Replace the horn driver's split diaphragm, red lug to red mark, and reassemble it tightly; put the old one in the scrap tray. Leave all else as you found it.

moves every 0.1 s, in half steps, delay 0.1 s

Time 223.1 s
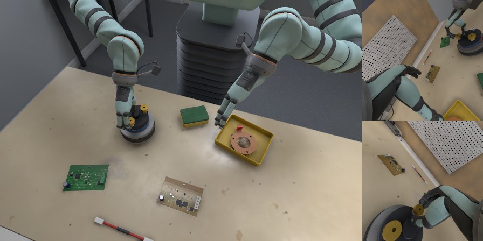C555 R461624334500600501486501401030t513517604i517561605m503560605e422566415 L531601326500600499563501577081t513516600i518405601m503405602e613584361

R499496502498482499500
hold
hold
hold
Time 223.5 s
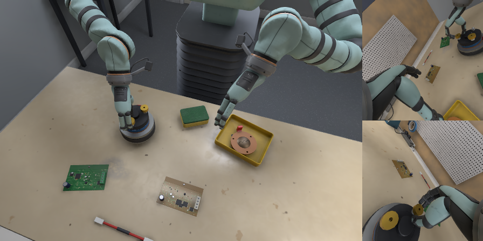C555 R461624334500600500501500400030t513518604i518561605m504561605e419565418 L531601326500600499563501577081t513516600i518405601m503405602e613584361

hold
R503498502
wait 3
Rt500504500i500495500m500496500
Ri500491500
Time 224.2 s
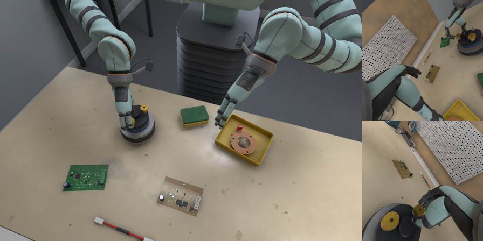C555 R461624334500600500501500400030t513518604i518561605m504561605e419565418 L531601326500600499563501577081t513516600i518405601m503405602e613584361

Ri500496500m500496500
Rt500503500i500498500m500496500
Rt500503500i500501500m500496500
Rt500499500i500499500m500498500
Rt500506499i500495499
Rt501513496i500489497m500497498
Rt502519494i500487496m500494498
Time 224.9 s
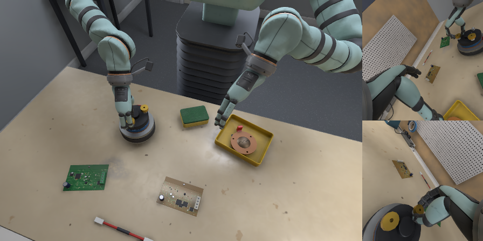C555 R461624334500600500501500400020t513523604i518556605m504556605e419565418 L531601326500600499563501577081t513516600i518405601m503405602e613584361

Rm500494498
R501496503500510500500t500512497i499491498m500495499e503496492
R502496501500528500500
R500496500500530500500
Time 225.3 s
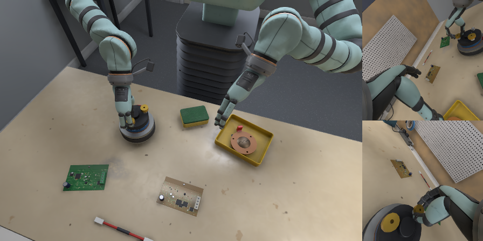C555 R461624334500600500495500400018t513524604i518555605m503555605e420565417 L531601326500600499563501577081t513516600i518405601m503405602e613584361

R499496502499516502500t502513496i499490497m500495498
hold
hold
R499498502501546498500t502513496i499492497
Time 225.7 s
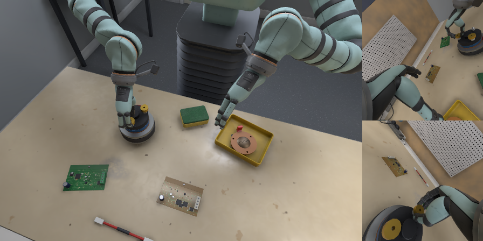C555 R461624333500600500485500401018t512524604i518554605m503554605e421566416 L531601326500600499563501577081t513516600i518405601m503405602e613584361

R499496502501586498500t502514496i499491497
R500496500499562502500t502515495i499489496
R502496501499522502500t502516495i499488496m501495498
Rt502519494i499488496
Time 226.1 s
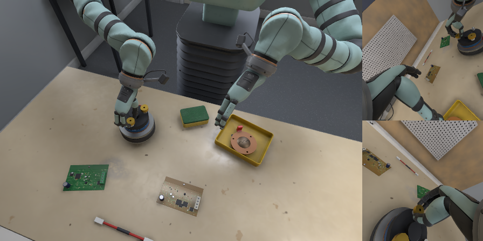C555 R461624333500600500446500416018t512524604i518554605m503554605e426568411 L531601326500600499563501577081t513516600i518405601m503405602e613584361

Rt503519494
R499496502500508500500
R499496502500546500500
R499496502500580500500e552502456
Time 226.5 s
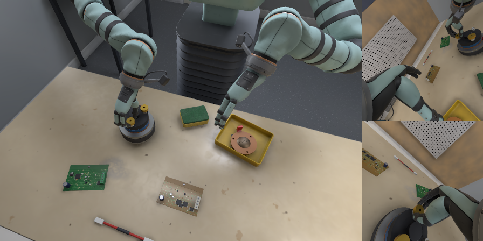C555 R461624333501600500440500420017t513524604i518554605m504554605e427568410 L531601326500600499563501577081t513516600i518405601m503405602e613584361

R502496501502558501500
R501496503501522503500
hold
hold
